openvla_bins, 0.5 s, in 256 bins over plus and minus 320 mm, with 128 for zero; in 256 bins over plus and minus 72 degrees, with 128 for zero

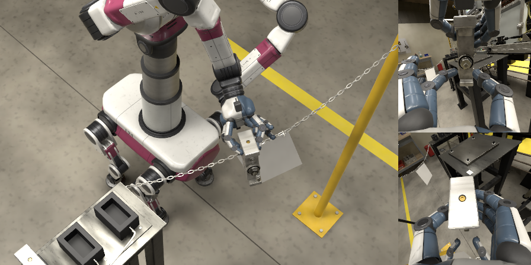R 139 41 1564, 26 97 -2, -97 26 -2, 34, tips 0 -28 145, 23 25 147, 0 25 146, -23 24 146. L 136 28 1664, 22 71 -67, -94 34 4, 29, tips 0 25 145, 23 -88 140, 0 -22 146, -23 -86 140. Camera 1552, 4 -56 -83

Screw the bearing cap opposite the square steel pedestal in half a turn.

100 145 115 129 118 120 39 128 128 128 128 128 128 128 128 128 128 128 128 129 113 138 141 137 148 60 128 128 128 128 124 126 128 128 128 128 124 125
